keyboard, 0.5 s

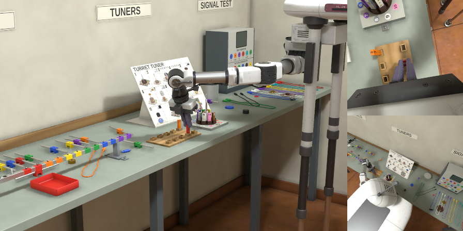R 55 598 2227, 22 93 31, 81 1 -59, 8. Base. Camera 659, 0 24 97, 100 1 0

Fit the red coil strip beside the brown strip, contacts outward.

> x3
